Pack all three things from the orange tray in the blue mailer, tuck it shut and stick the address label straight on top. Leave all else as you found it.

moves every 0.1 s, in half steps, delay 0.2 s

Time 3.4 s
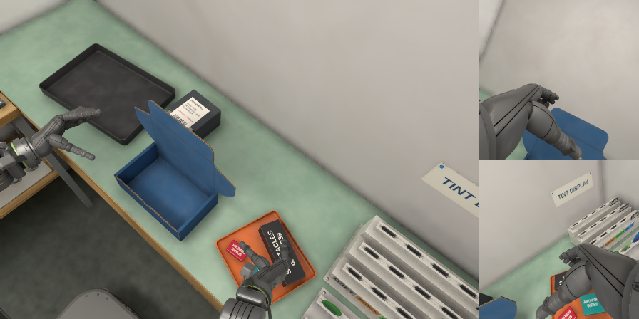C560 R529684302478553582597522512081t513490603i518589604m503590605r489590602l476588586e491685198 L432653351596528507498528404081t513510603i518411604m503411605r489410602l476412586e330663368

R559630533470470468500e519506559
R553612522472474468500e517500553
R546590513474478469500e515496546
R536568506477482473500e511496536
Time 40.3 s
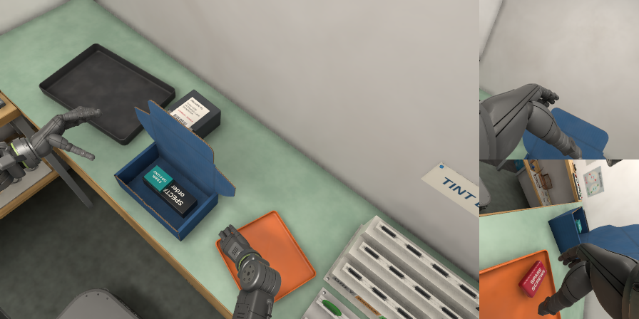C560 R516728312527588538419500558076t512495604i518583605m504584605r489585602l476586587e497683215 L432653351596528506498528404081t513510603i518411604m503411605r489410602l476412586e330662368

R500548498m500497500
R500538498e500508510
R500530498e499506506
hold
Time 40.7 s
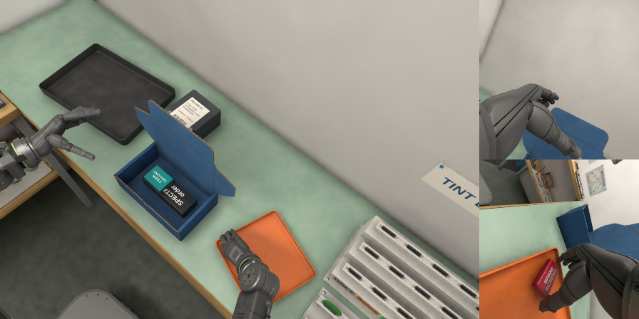C560 R516736312527588538419500558072t513497605i518582606m503583605r489583602l477583588e497686216 L432653351596528506498528404081t513510603i518411604m503411605r489410602l476412586e330662368

hold
hold
hold
R498498499501500498500t500504500i500497500m500497500r500498500l500498501 Lt500498501i500502501m500503500r500503500l500502501
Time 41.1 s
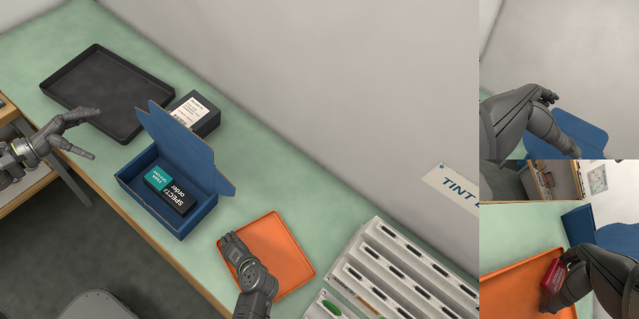C560 R517739312527588538419500559073t513497604i518582605m503582605r489583602l477583589e497686217 L432653351596528506498528404081t513510603i518411604m503411605r489410602l476412586e330663368

Rt500506500i500495500m500495500r500496500l500496502 Lt500492501i500508501m500508500r500509500l500506503
R498498499500500500500t500506500m500495500r500495500 Lt500489501i500512501m500512500r500512500l500508504
R498498499499500502500t500506500i500495500m500495500r500495500l500496502 Lt500493500i500510500m500511500r500510500
Rt500506500i500495500m500495500r500495500l500496502 Lt500495500i500504500m500505500r500505500l500505502
R498498500500500500500t500506500i500495500m500495500r500495500l500496501 L497500503m500501500r500503500
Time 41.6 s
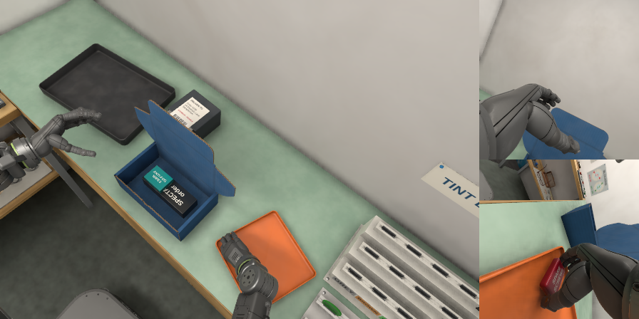C560 R517739312528588538419500558064t513502604i518578605m503578605r489580602l477580590e497686216 L432653351596528506498528404072t513503605i518419606m503418605r489418602l476417588e330663368

Rt500501500i500499500m500499500r500495500l500495501 L492498518498504500500t500492501i500503500m500502500r500501500
R498498500500500500500t500505500i500498500r500495500l500497500 L486498543496506501500t500498500i500501500m500501500
Rt500510500i500496500m500498500l500499499 L479498573494512501500t500494500i500503500m500502500
R496498499500500498500t500514500i500494501m500497500l499501499 L470498598492516502500t500502500i500499500m499500500
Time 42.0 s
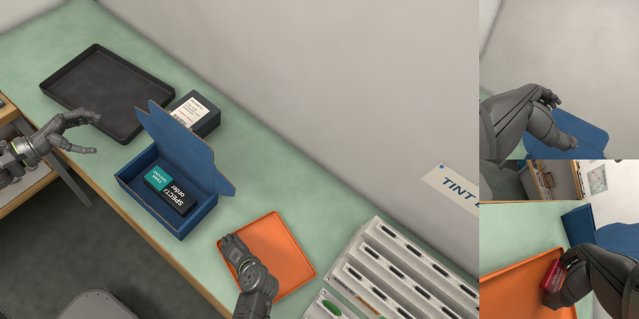C560 R517739312527588538419500558058t513505604i518575605m503575605r489573602l477573592e497686217 L432653352596528506498528404061t513498605i518424606m503423605r490424602l476422590e329663368

Rm500496500l499502499 L467500619490518502500t500502500m499500500
R496494499i500492500m500495499r500499500l499502498 L462498631490520502500m500499500e404494468
R498486499t501512499m500494499e503496503 L461498637488522501500m501500500e423486469
R498474499 L460500639488522501500
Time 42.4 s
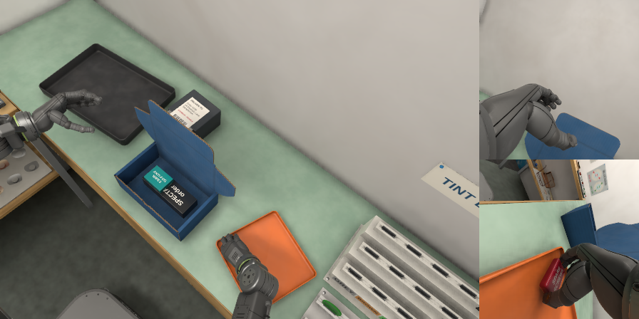C560 R516739312528588538419500558056t512507605i518576606m503576605r489570602l478569593e497686217 L429653367595530496489523403059t513496605i518425606m503425605r490424602l476422590e316664365

R493460504m500495500 L462506633488522501500
R486444510 L468516623490522500500
R469432524 L480538602490520500500
R453424536500502502500 L493562580490520500500
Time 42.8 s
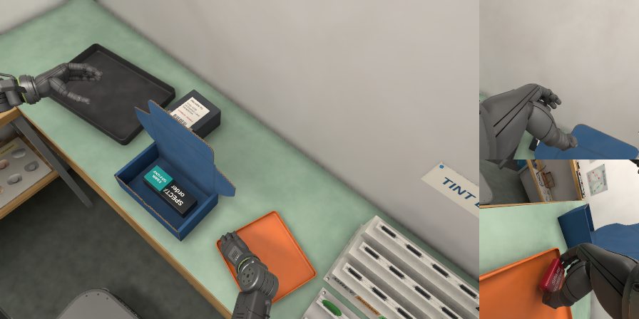C560 R516736312528588538419501559056t513506605i518575605m503575605r490570602l477571591e497685216 L424654385594531484478517404060t513497605i518424605m504424605r490424602l476422590e305661360

R435418553500504500500 L506590558490518500500
R421416565 L516612541490520500500
R413418573500504500500 L522628530490520500500
R407426576502504500500 L526634522488520501500
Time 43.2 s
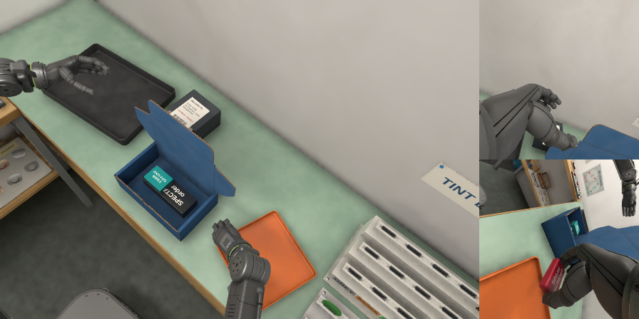C560 R509723318528588537420501559056t513507604i518575605m503575605r490570602l477571591e498682218 L422664400590530470465511407060t513497605i518424605m504424605r490424602l476422590e306660361

R402444579502506501500 L526636521488520501500
R398464580e501500580 L529634520490520500500
R395488583500506502500 L536624528492520502500
R395508585 L544610539492516502500
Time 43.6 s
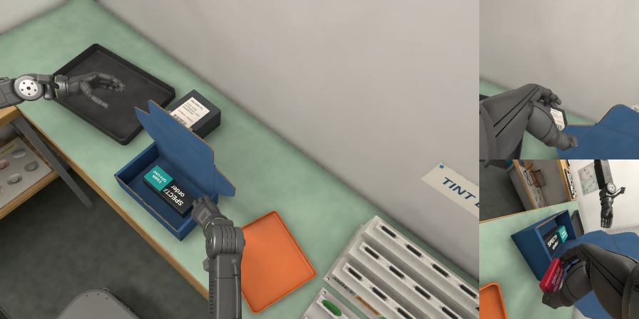C560 R497713329529588537421501561056t513507604i518575605m503575605r490570602l477571591e499681227 L426682403587529459456505410060t513497605i518424605m504424605r490424602l476422590e313674363

R402522579502504500500 L556586552
R414530568502504500500 L562566561496506501500
R436530549 L562544559
R456528531 L554526551
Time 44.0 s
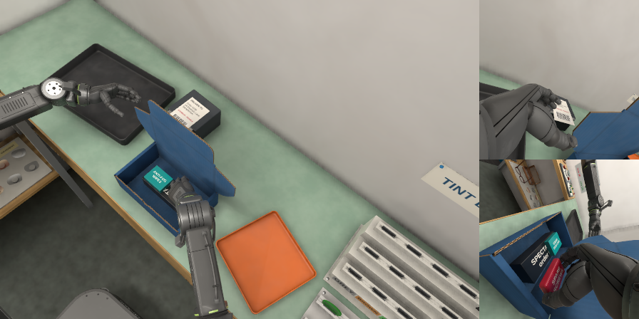C560 R479714344530588536423501564056t513507604i518575605m503575605r490570602l477571591e498683241 L433702411582527449447500415060t513497605i518424605m504424605r490424602l476422590e327689363

R477518516 L536514530
R487510505 L520502516
hold
hold
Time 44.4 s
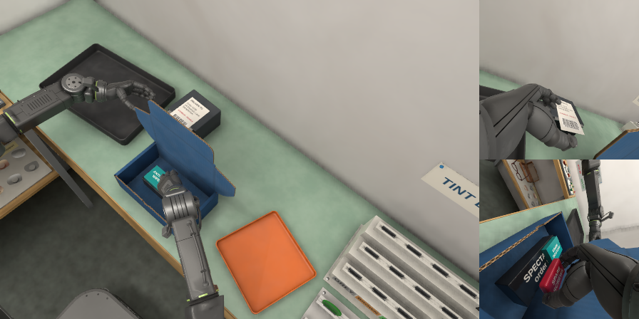C560 R472718349530588536424500564056t513507604i518575605m503575605r490570602l477571591e495686248 L441707419581527448446500416060t513497605i518424605m504424605r490424602l476422590e345691363

hold
hold
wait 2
R501498498 L497496495
L496496493
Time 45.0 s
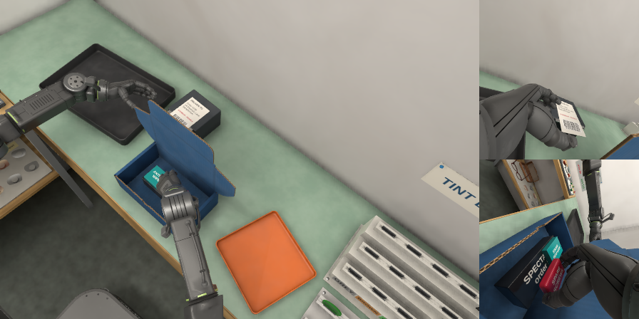C560 R472718349530588536423500564056t513507604i518575605m503575605r490570602l477571591e495687248 L442707419581528449447500415060t513497605i518424605m504424605r490424602l476422590e348690363

L496496493
R501500496
hold
R499500496
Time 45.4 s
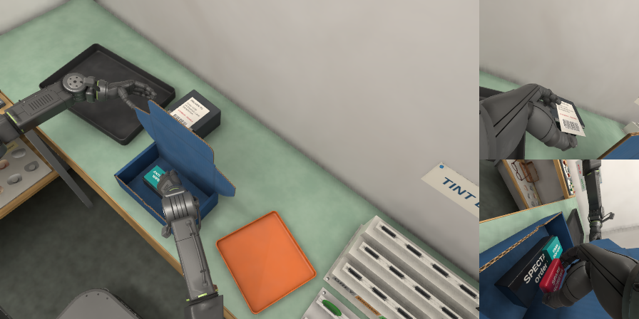C560 R472718349530588536424500564056t513507604i518575605m503575605r490570602l477571591e495686248 L442707419581528449447500415060t513497605i518424605m504424605r490424602l476422590e347690363

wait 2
R498510499500502500500
R496522499500504500500
R494536501500508500500
R494544501500508500500
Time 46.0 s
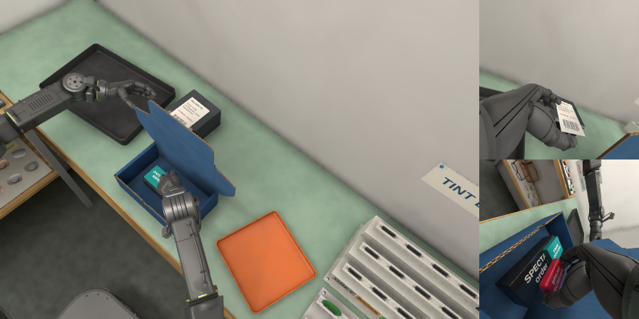C560 R472719349530588536424500565056t513507604i518575605m503575605r490570602l477571591e495687248 L442707419581528449447500415060t513497605i518424605m504424605r490424602l476422590e347690363

R494544501
R496540499500504500500
R498528499
R497520497
